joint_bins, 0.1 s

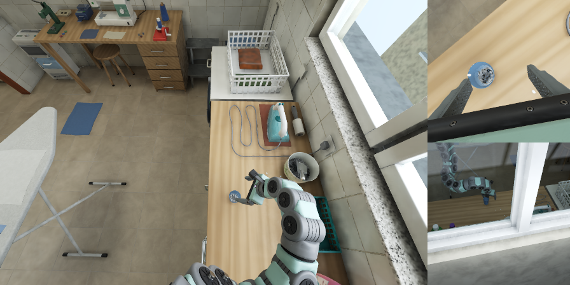R joints 6 4 31 29 93 -35 110, 482 2 108, -3 40 -92, 100 8 0, 101. Torso joints 440. Base. Camera 274 34 888, 39 24 -89, 53 -85 0

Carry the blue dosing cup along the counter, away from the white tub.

135 125 128 130 131 131 129 234 128 128 128 128
